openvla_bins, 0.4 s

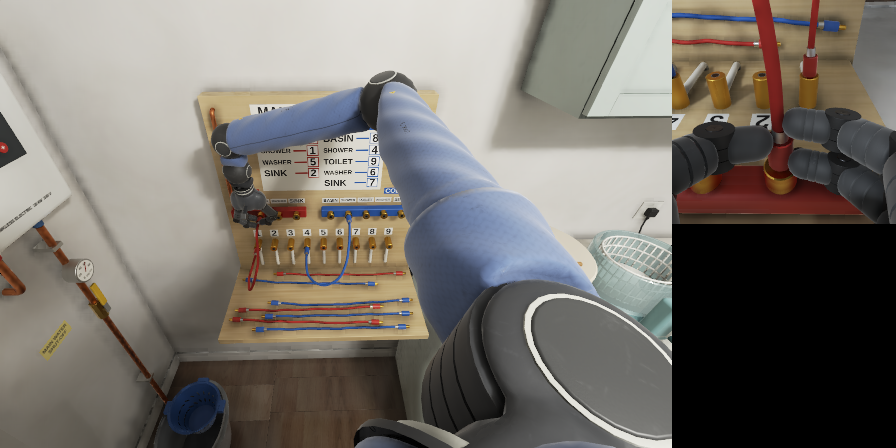R -277 -3 1095, 1 56 83, -100 -3 4, 8, tips 0 -19 160, 15 8 161, -15 14 162. Base. Head -48 37. Camera 967, 0 -80 -60

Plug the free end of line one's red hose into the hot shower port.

128 124 134 128 128 128 0 128 128 128 128 128 128 128 128 128 128 128 128 128 128
